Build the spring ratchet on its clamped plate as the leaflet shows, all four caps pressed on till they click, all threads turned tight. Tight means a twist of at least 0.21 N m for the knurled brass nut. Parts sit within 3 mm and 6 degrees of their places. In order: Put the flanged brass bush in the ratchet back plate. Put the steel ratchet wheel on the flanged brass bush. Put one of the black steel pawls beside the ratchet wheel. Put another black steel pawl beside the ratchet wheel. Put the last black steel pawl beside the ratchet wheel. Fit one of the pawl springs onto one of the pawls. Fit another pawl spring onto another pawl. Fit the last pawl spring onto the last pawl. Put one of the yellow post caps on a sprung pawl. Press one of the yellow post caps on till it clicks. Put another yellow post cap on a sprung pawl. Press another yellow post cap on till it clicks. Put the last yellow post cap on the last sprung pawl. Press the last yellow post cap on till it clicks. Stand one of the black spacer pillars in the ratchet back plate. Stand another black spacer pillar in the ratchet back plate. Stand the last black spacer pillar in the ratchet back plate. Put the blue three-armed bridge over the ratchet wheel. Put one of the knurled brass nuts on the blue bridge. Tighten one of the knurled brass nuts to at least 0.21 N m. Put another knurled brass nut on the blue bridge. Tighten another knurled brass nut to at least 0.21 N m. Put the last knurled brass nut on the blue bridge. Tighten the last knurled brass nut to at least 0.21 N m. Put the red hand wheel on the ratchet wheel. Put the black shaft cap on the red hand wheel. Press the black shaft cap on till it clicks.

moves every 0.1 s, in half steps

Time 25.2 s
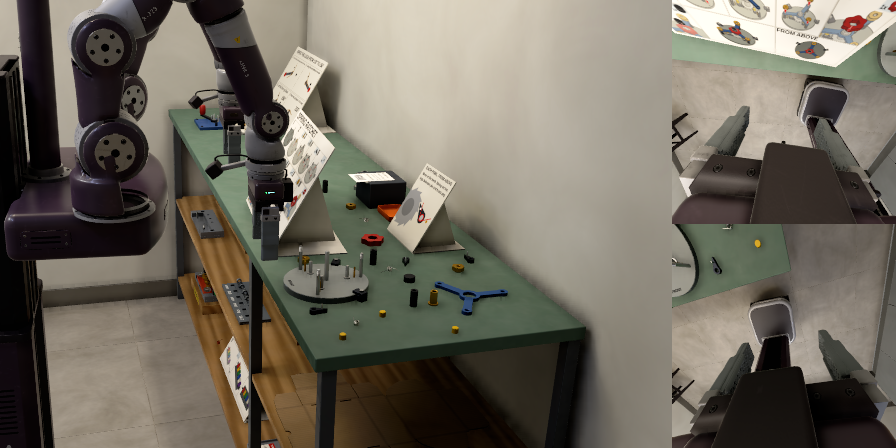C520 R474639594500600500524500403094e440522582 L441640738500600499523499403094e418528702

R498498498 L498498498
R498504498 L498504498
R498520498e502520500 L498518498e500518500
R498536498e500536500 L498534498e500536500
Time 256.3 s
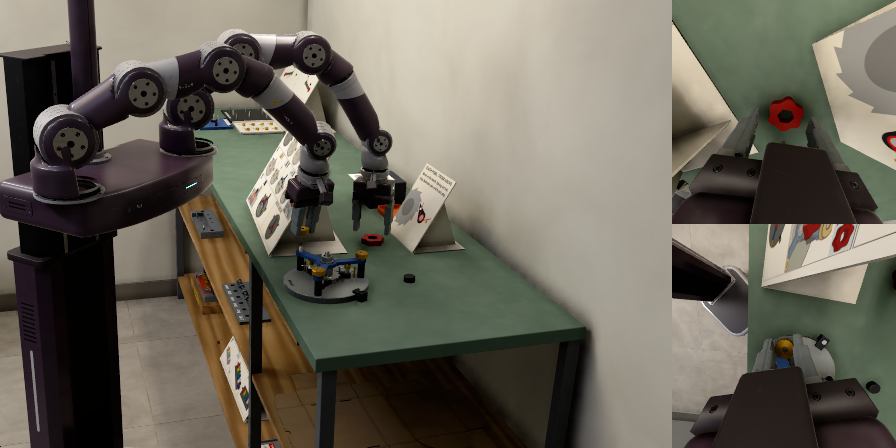C520 R487666692484597521579500561027e445570656 L528685742500600500595500470069e486572729

R495510460498462501500
R495522482500482500500
R496518493
R496508497 L497498499
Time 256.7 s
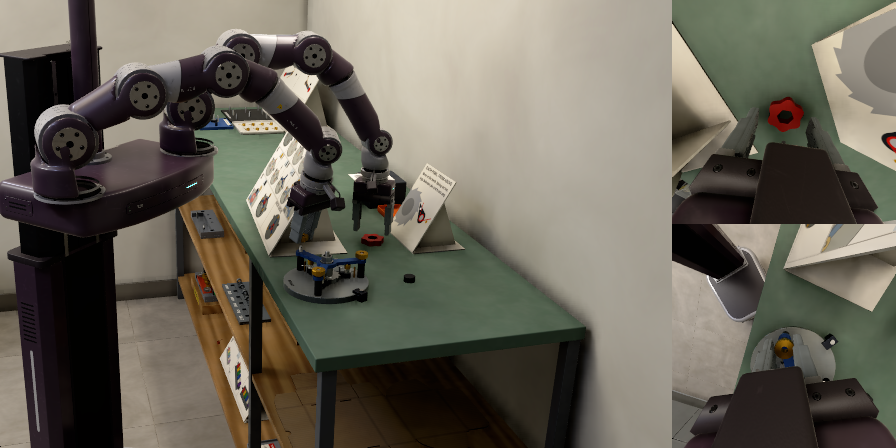C520 R486669687480596517567500574027e446572654 L528685742500600500595500470069e486572729

hold
R497498499
hold
hold
R496502500499500498500
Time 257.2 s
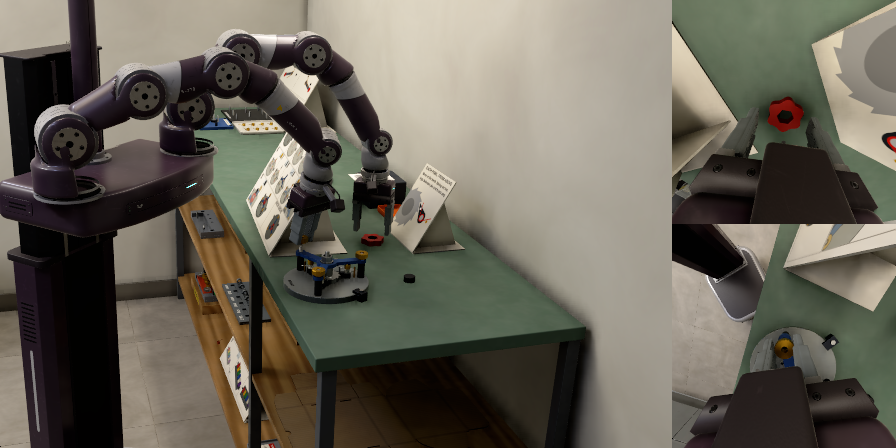C520 R486669687480596517567500574027e446572654 L528685742500600500595500470069e486572729

R494506501
R494510501
R497512499
R497514499
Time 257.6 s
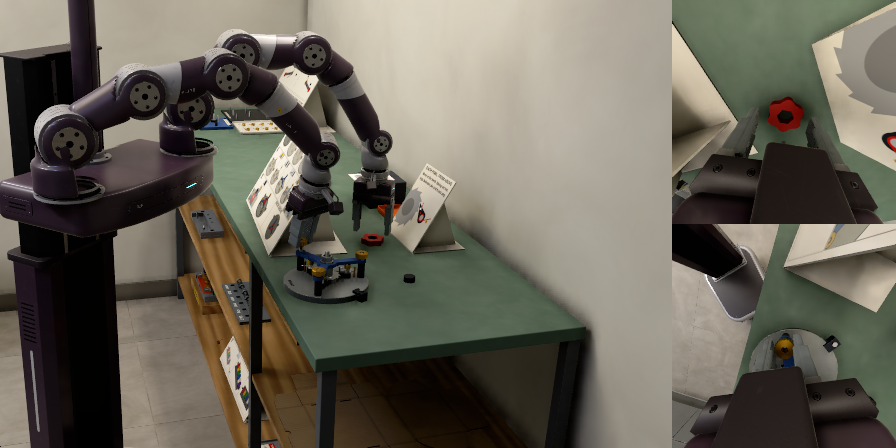C520 R486672687481597517567500574027e447574655 L528685742500600500595500470069e486572729

R497514499
hold
R497500499
hold
hold
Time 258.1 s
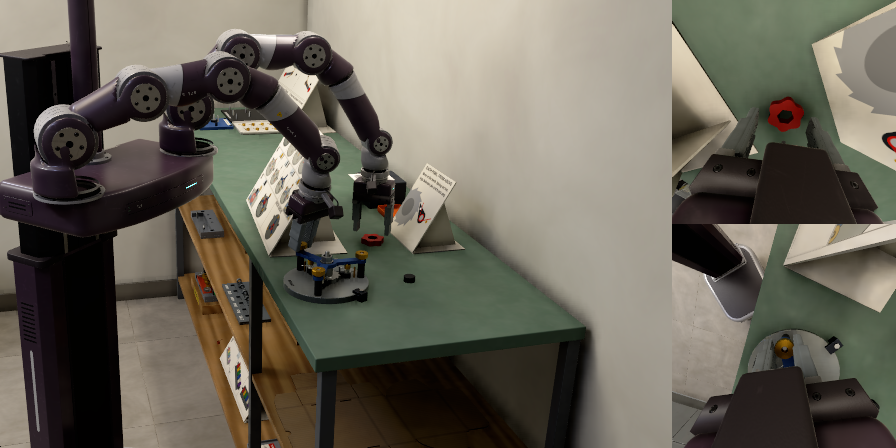C520 R486673687481597517567500574027e447575655 L528685742500600500595500470069e486572729

R497500499499500498510
R497500499498496496509
R498500496490474485500
R500498496481448472500
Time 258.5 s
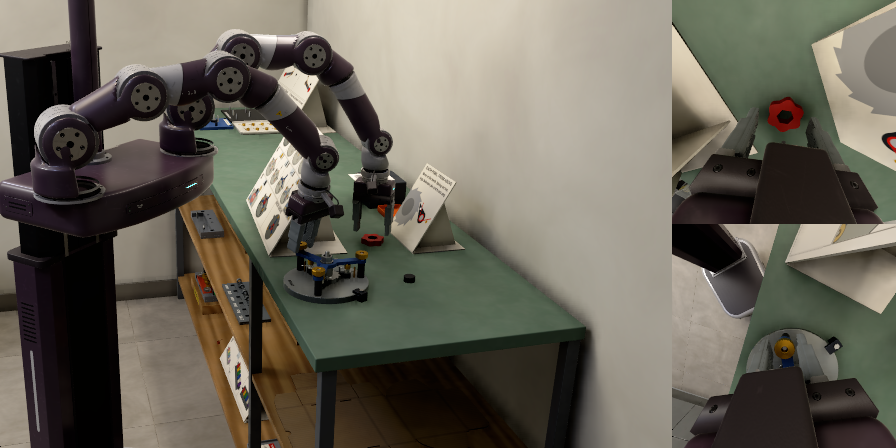C520 R486674687484598513562500579036e446574656 L529685742500600500595500470069e486572729

R501498497482420466500
R502496499489402472500
R499498498496408484500
R498498496499428494500
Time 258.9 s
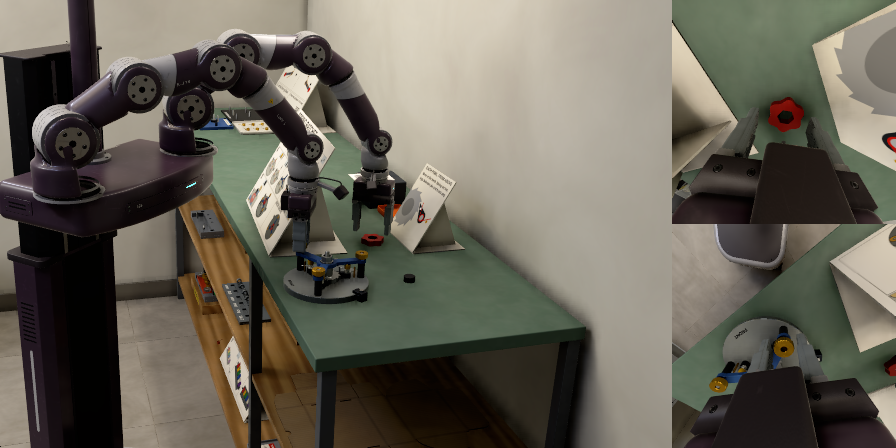C520 R487674686499600500512500599036e442570661 L528685742500600500595500470069e486572729

R497498499499460498500
R497498499500486500484
hold
hold
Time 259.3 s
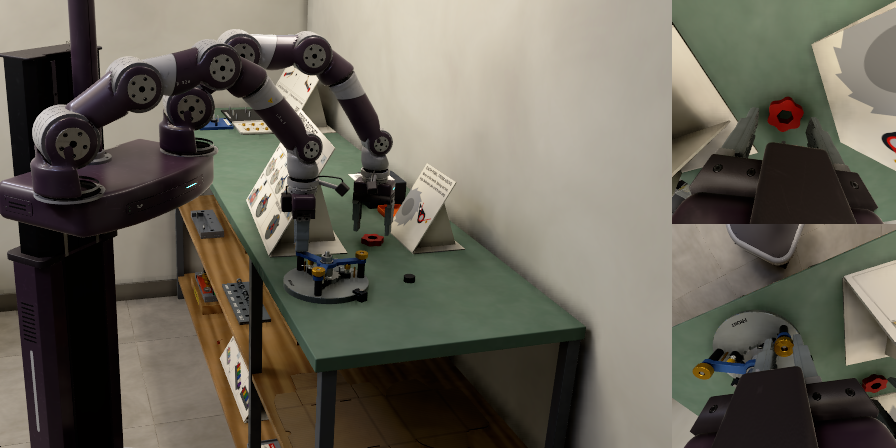C520 R487674686500600500487500599027e441570661 L528685742500600500595500470069e486572729

hold
hold
hold
R497498499500526500490
R496498500500554500500
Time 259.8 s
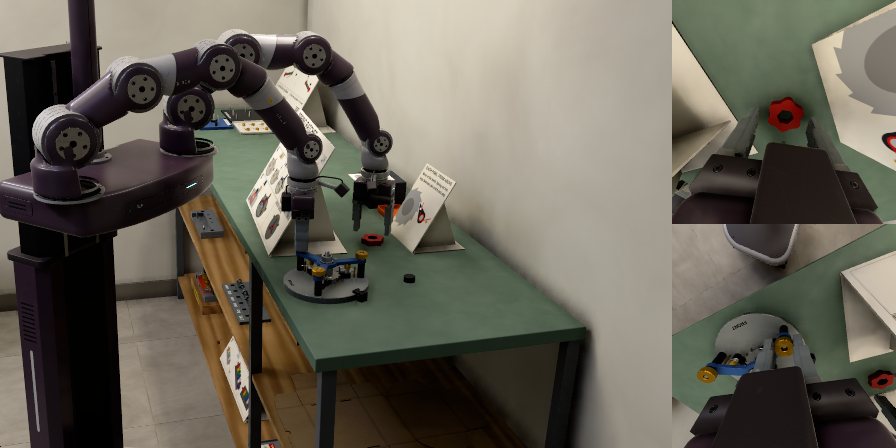C520 R487674686500600500499500600027e441570661 L528685742500600500595500470069e486572729

R496498500500584500500
R496498500500602500500
R496498500500614500500
R496498500500616500500
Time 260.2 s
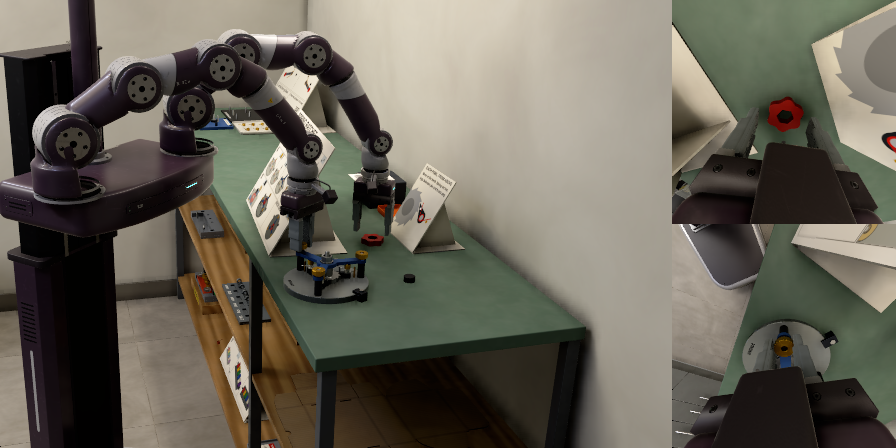C520 R487674686500600500558500582026e441570661 L528685742500600500595500470069e486572729

R496498500500616500500
R496498500500616500500
R497498499500616500500
R497498499500616500500
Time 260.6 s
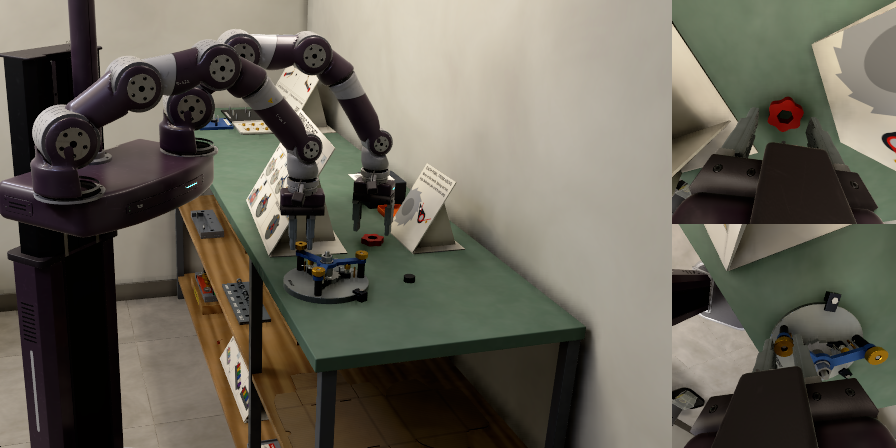C520 R487674686500600500600500502026e441570661 L528685742500600500595500470069e486572729

R497498499500616500500
R497498499500616500500
R497498499500616500500
R497498499500616500500
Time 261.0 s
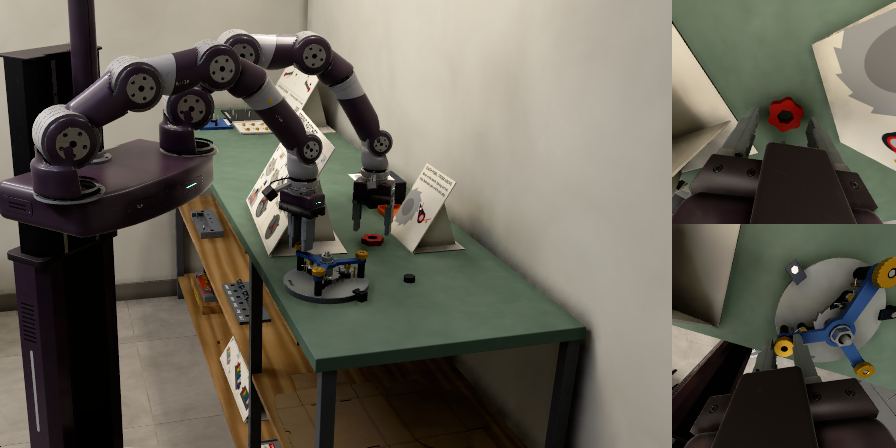C520 R487674686500600500569500428026e441570661 L528685742500600500595500470069e486572729

R497498499500616500500
R497498499500616500500
R497498499500616500500
R497498499500616500500
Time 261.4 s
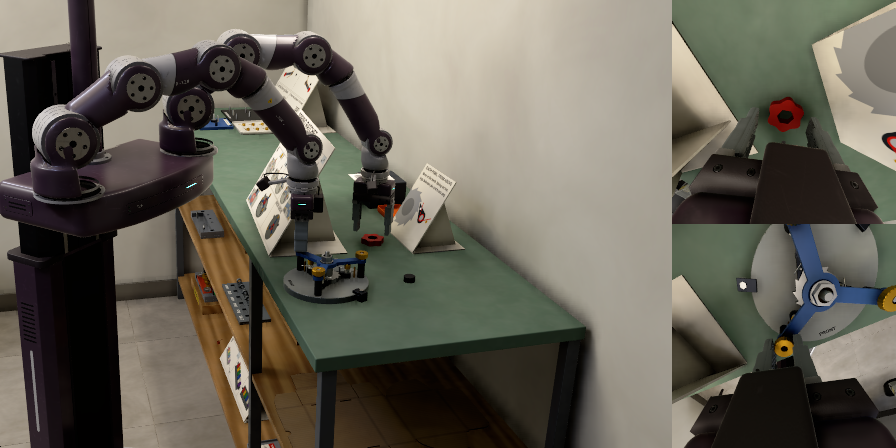C520 R487674686500600500493500400026e441570661 L528685742500600500595500470069e486572729

R497498499500616500500
R497498499500616500500
R497498499500616500500
R497498499500614500500
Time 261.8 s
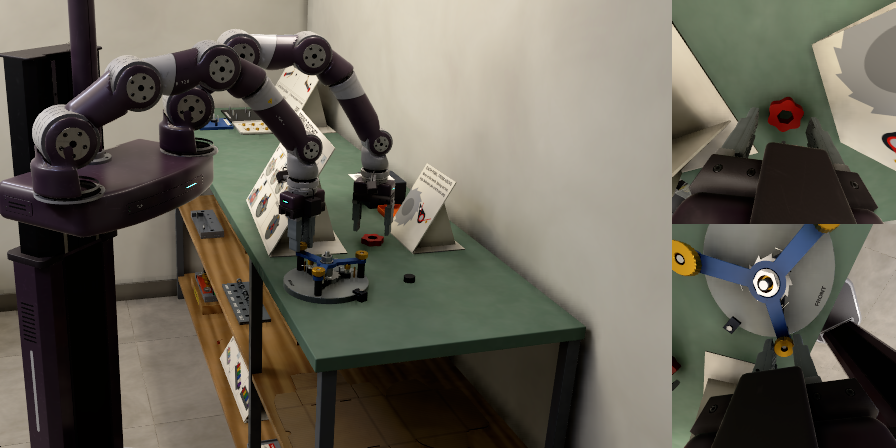C520 R487674686500600500422500438026e441570661 L528685742500600500595500470069e486572729

R497498499500596500500
R497498499500568500510
R497498499500514500508
R497498499500462500500
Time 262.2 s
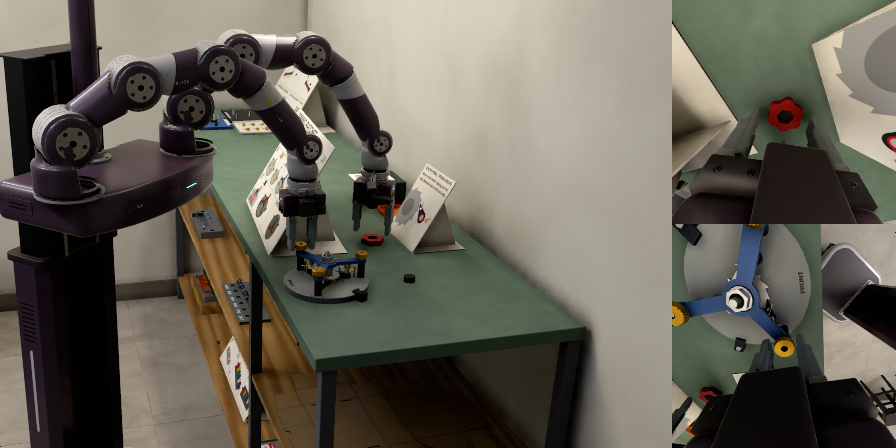C520 R487674686500600500406500465034e441570661 L528685742500600500595500470069e486572729

R497498499500420500500
R497498499500394500500
R497498499500382500500
R497498499500380500500
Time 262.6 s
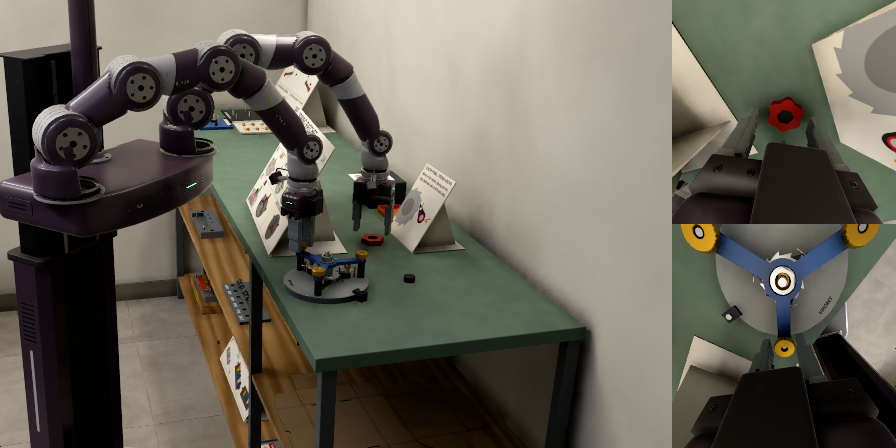C520 R487674686500600500455500411034e441571661 L528685742500600500595500470069e486572729

R497498499502380499500
R497498499502380499500
R496498497500380500500
R497498499499380498500
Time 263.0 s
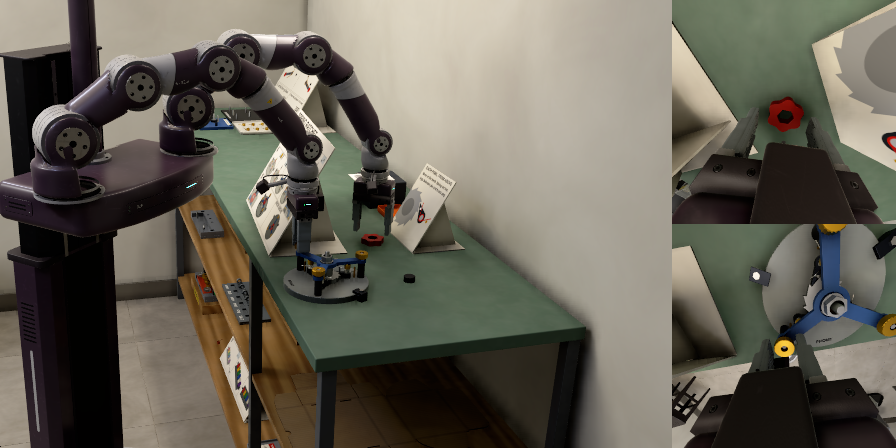C520 R487674686500600500538500408034e441570660 L528685742500600500595500470069e486572729

R497498499499380498500
R497498499500380500500
R497498499500380500500
R497498499500380500500
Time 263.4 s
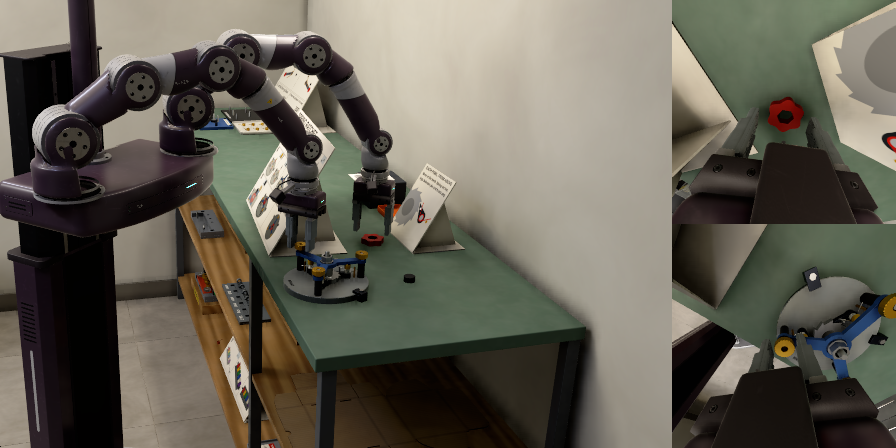C520 R487674686500600500595500468034e441571661 L528685742500600500595500470069e486572729

R497498499500380500500
R497498499500380500500
R497498499502380499500
R497498499502380499500
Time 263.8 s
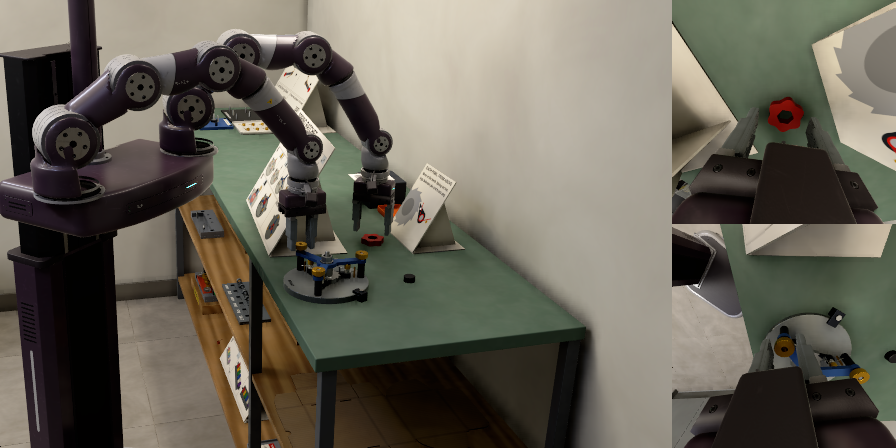C520 R487674686500600500586500551034e441571661 L528685742500600500595500470069e486572729

R497498499499380498500
R497498499499380498500
R497498499502382499500
R497498499502386499485
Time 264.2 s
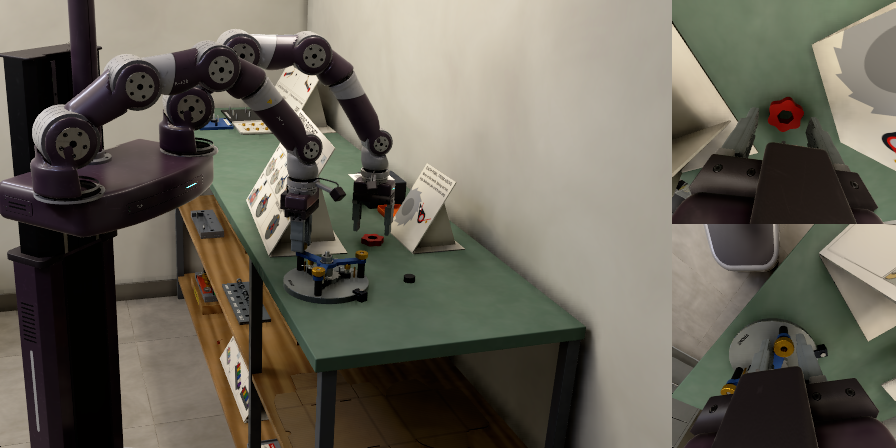C520 R487674686500600500518500598030e441571661 L528685742500600500595500470069e486572729

R496498497500402500500
R497498499500426500500
R497498499500460500500
hold
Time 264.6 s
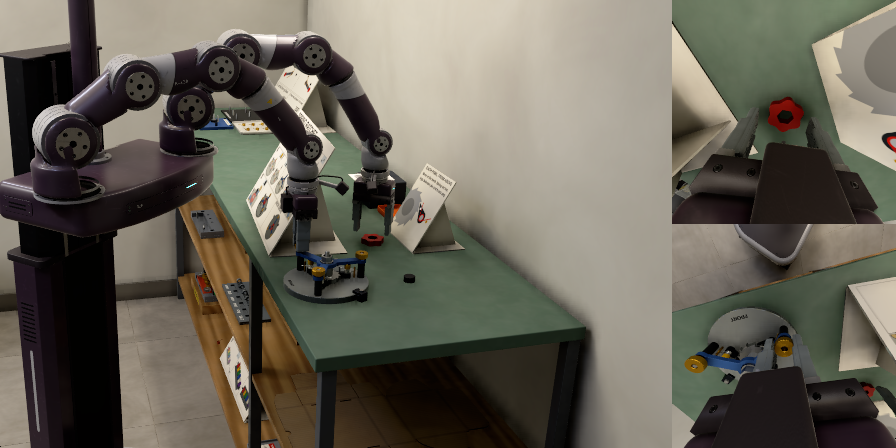C520 R487674686500600500474500597025e441571660 L528685742500600500595500470069e486572729

R497498499500498500490
Re505492504
hold
hold
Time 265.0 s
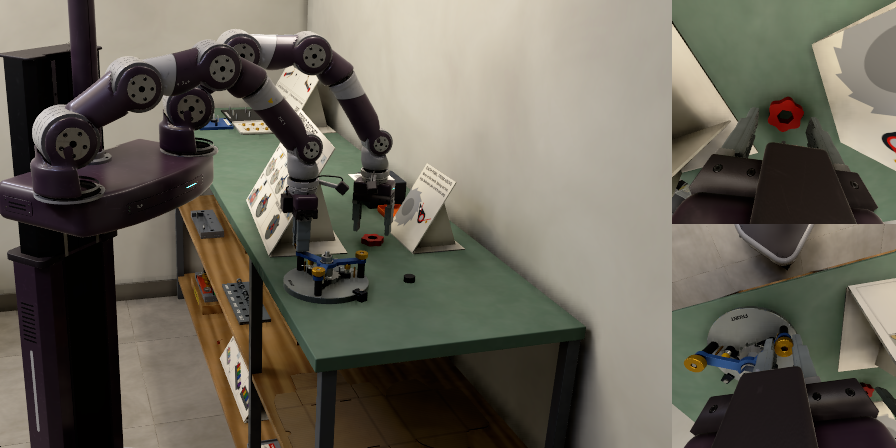C520 R487674686500600500474500596025e442570661 L528685742500600500595500470069e486572729

hold
R497498499500524500500
R497498499500554500500
R497498499499586498500
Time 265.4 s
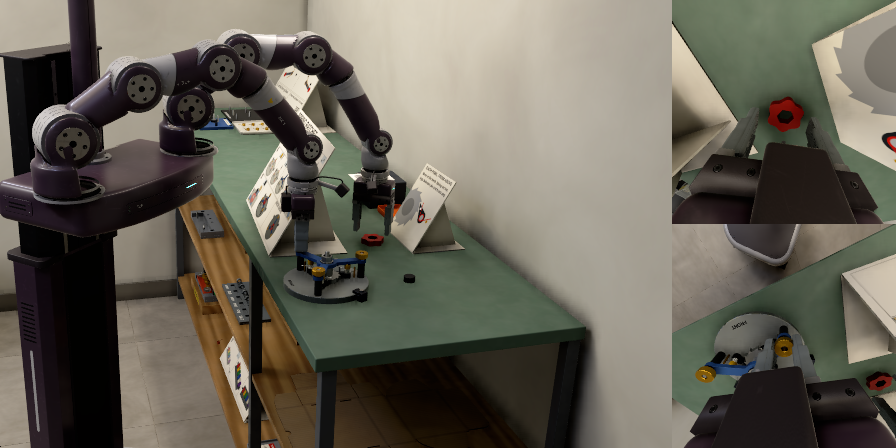C520 R487674686500600500499500600025e442570661 L528685742500600500595500470069e486572729

R497498499500606500500
R497498499500616500500
R497498499500620500500
R497498499500620500500
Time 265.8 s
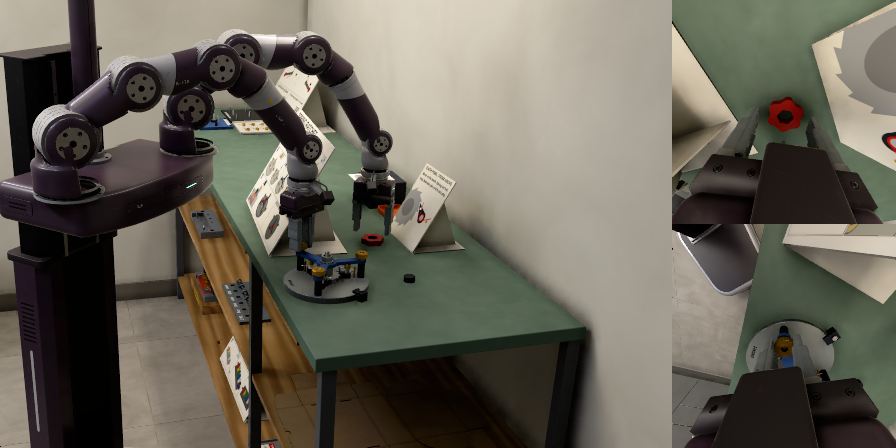C520 R487674686500600500573500568025e441570661 L528685742500600500595500470069e486572729

R497498499500620500500
R497498499500620500500
R497498499500620500500
R497498499500620500500
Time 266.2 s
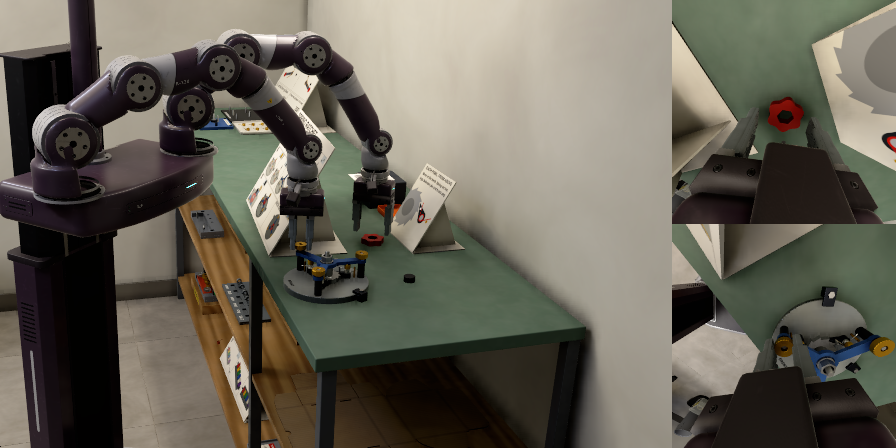C520 R487674686500600500600500500025e441570661 L528685742500600500595500470069e486572729

R497498499500620500500
R497498499500620500500
R497498499500618500500
R497498499500618500500
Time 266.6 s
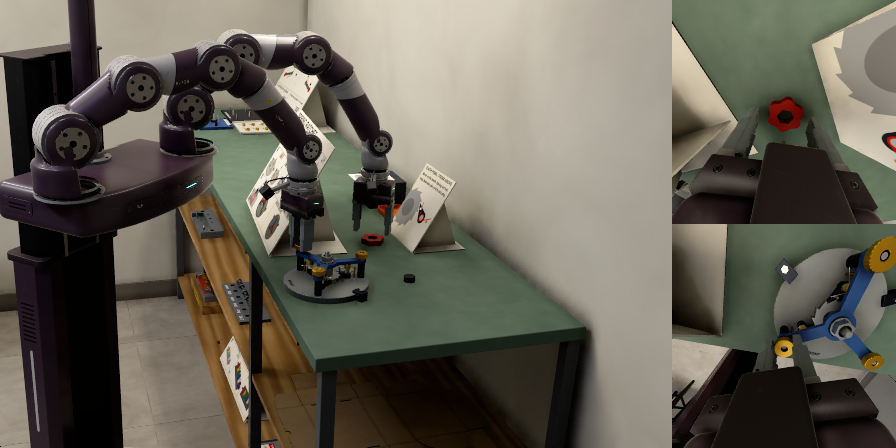C520 R487674686501600500566499425025e441570661 L528685742500600500595500470069e486572729

R497498499500620500500
R497498499500620500500
R497498499500620500500
R497498499502620499500
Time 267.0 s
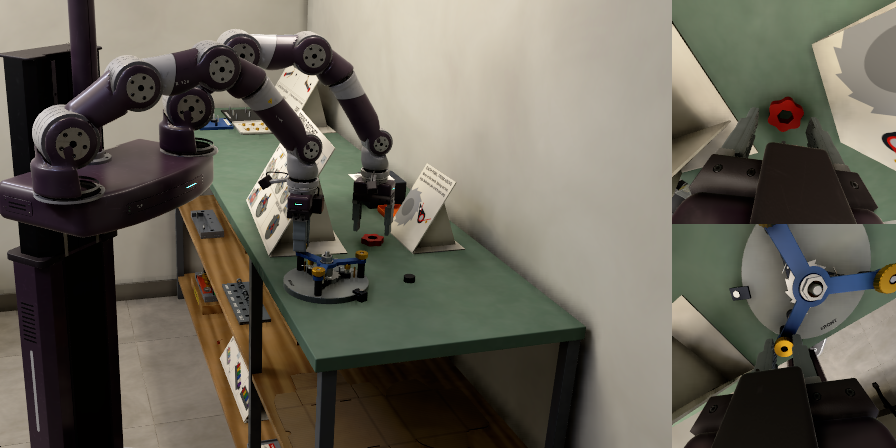C520 R487674686500600499486500401025e441571661 L528685742500600500595500470069e486572729

R497498499502620499500
R497498499500620500500
R497498499500616500500
R497498499502598499500
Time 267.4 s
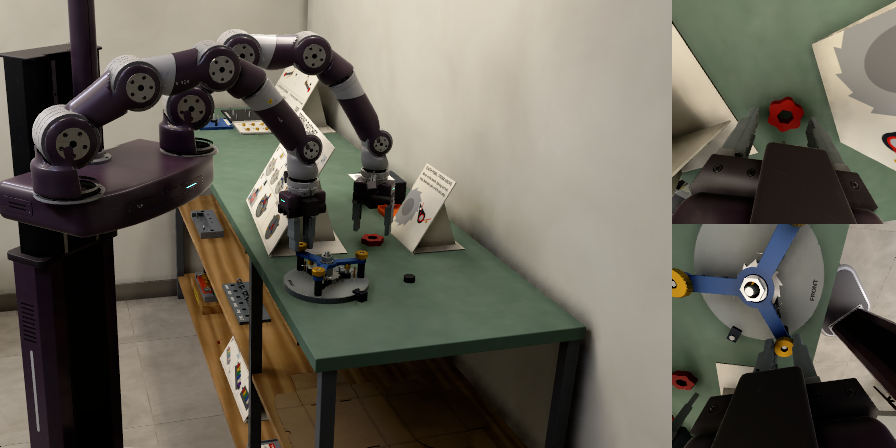C520 R487674686500600499412500453025e441571661 L528685742500600500595500470069e486572729

R497498499502570499510
R497498499500516500509
R497498499500462500500
R496498500500418500500
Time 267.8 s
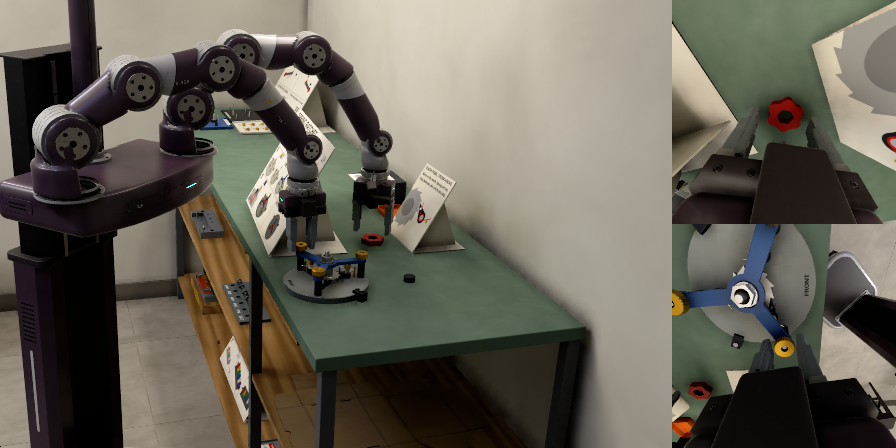C520 R487674686500600500412500453034e441571661 L528685742500600500595500470069e486572729

R497498499502394499500
R497498499500382500500
R497498499500380500500
R497498499500380500500
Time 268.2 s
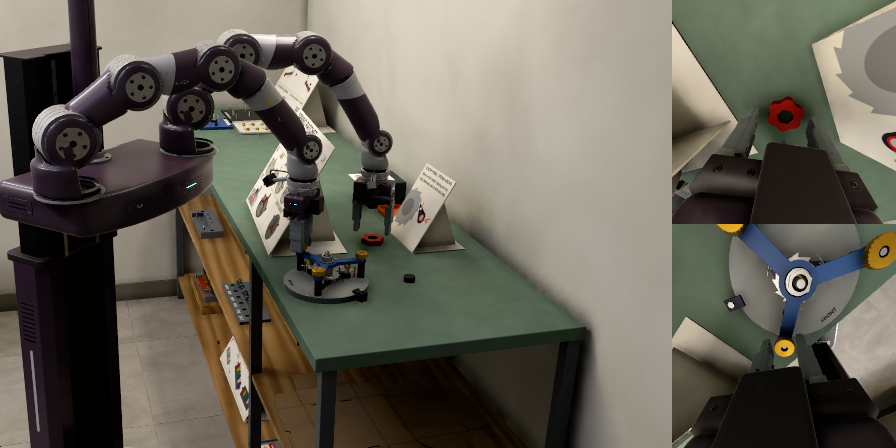C520 R487674686500600500475500403034e441571661 L528685742500600500595500470069e486572729

R497498499500380500500
R497498499499380498500
R497498499500380500500
R497498499500380500500
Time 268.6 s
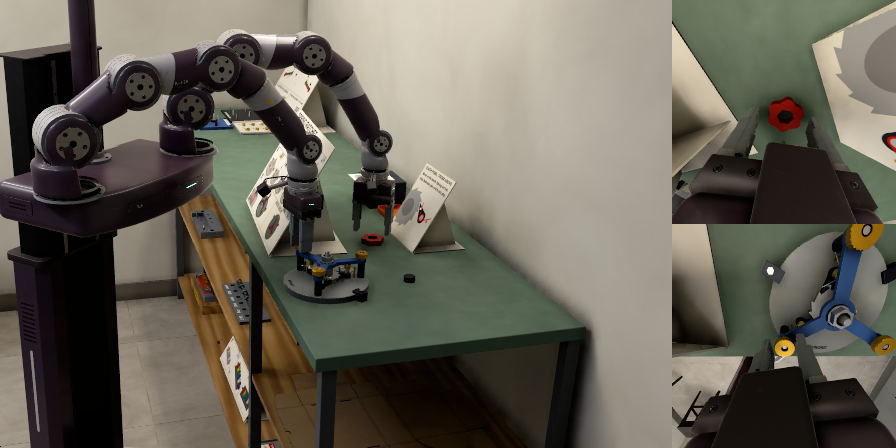C520 R487674686500600500557500418034e441571661 L528685742500600500595500470069e486572729

R497498499500380500500
R497498499500380500500
R497498499500380500500
R497498499502380499500
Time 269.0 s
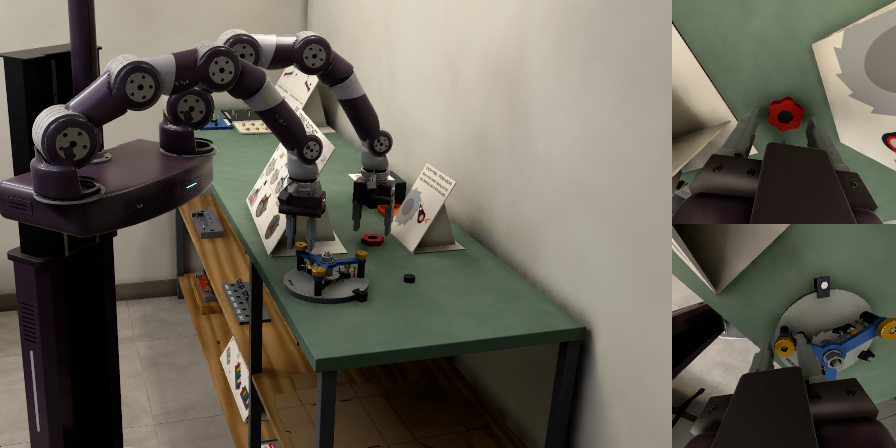C520 R487674686500600500598500479034e441571661 L528685742500600500595500470069e486572729

R497498499501380497500
R497498499499382498500
R497498499499380498500
R497498499500380500500
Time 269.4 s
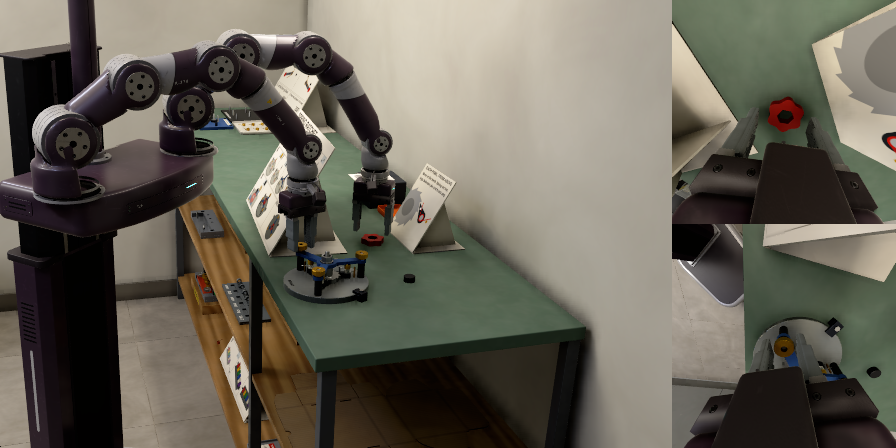C520 R487674686501600500573500569034e441571661 L528685742500600500595500470069e486572729

R496498497500380500500
R496498497500380500500
R497498499500384500485
R497498499500404500500
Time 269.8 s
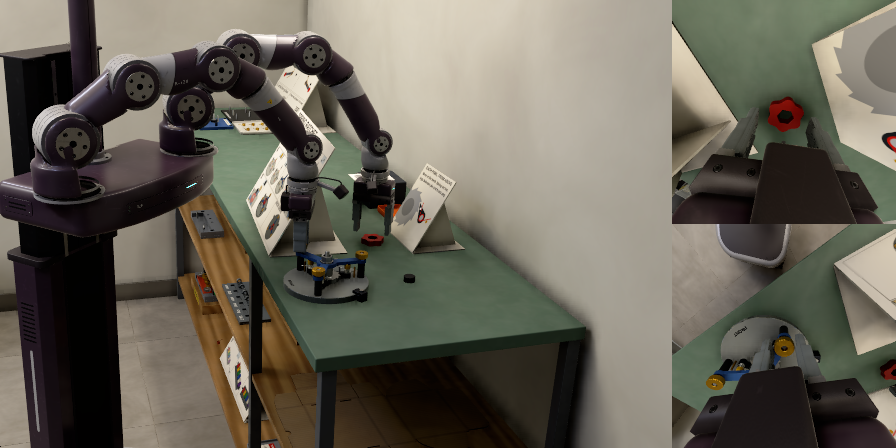C520 R487674686500600500498500600027e441571661 L528685742500600500595500470069e486572729

R497498499500428500500
R497498499502460499500
R497498499502484499500
hold
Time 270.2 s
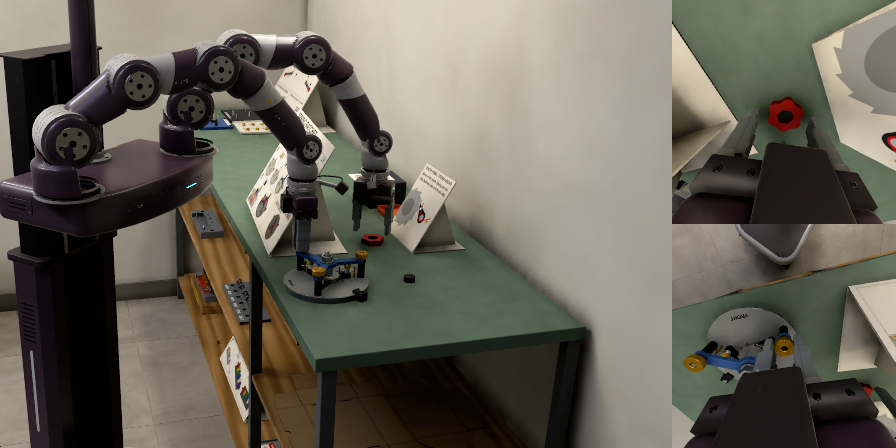C520 R487674686500600500473500596027e441571660 L528685742500600500595500470069e486572729

R497498499500500500490
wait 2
R497500499500526500500
R497500499500556500500
R497500499500586500500
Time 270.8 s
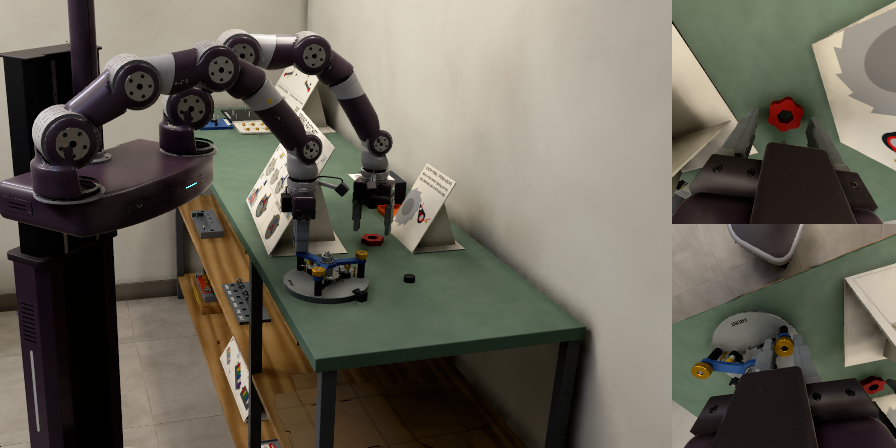C520 R487674686500600500485500599027e441571660 L528685742500600500595500470069e486572729

R497500499500606500500
R497500499500616500500
R497500499500620500500
R497500499500620500500
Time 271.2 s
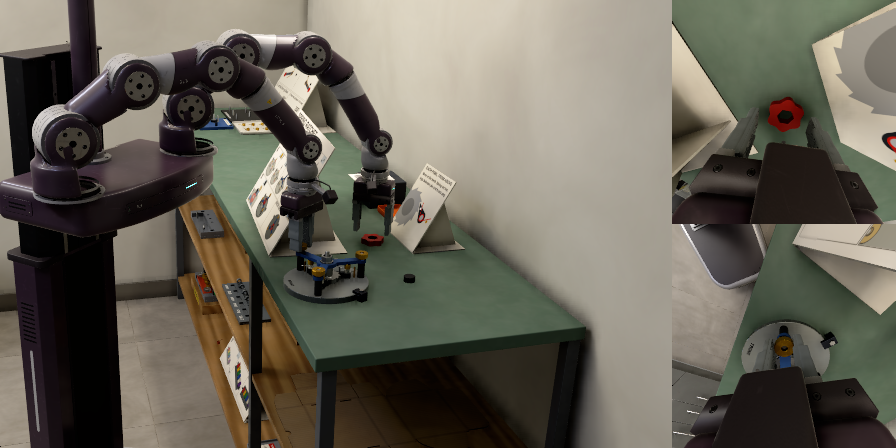C520 R487674686500600500565500576027e441571660 L528685742500600500595500470069e486572729

R497500499500620500500
R497500499500620500500
R497500499500620500500
R497500499500620500500
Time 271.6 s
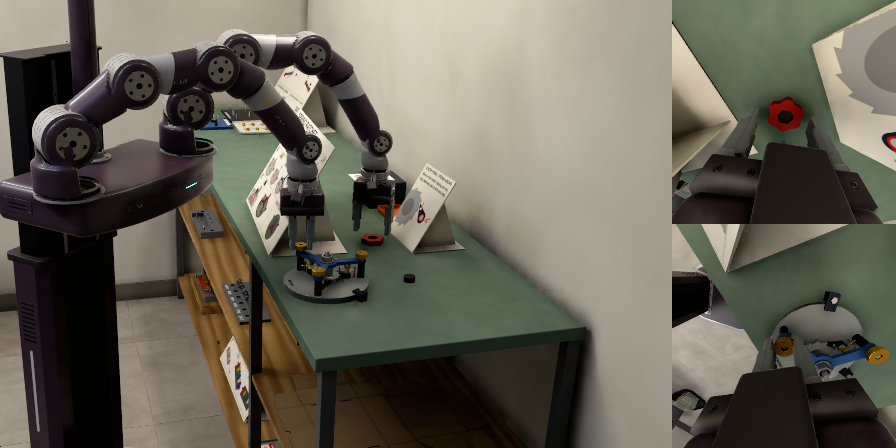C520 R487674686501600500600499500027e441571661 L528685742500600500595500470069e486572729

R497500499500620500500
R497500499500620500500
R497500499500620500500
R497500499500620500500
